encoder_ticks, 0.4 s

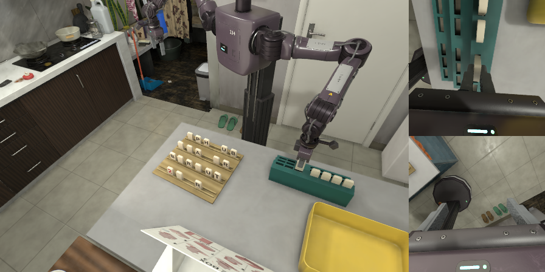R joints 7 132 2 124 -70 39 130, 354 -370 390, 0 0 -100, 0 -100 0, 110. L joints 86 125 -106 111 -70 -4 13, 173 559 143, 0 0 -100, 88 47 0, 11. Torso joints 837. Base. Camera 826 894 943, -36 -63 -69, -83 55 -6
2122,3552,2068,3464,1251,2490,3524,110,3025,3471,837,3307,1246,1998,2193,11,837,0,0,2048

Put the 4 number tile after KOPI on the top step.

2122,3552,2068,3464,1251,2490,3524,110,3024,3462,812,3298,1272,1993,2189,0,837,0,0,2048
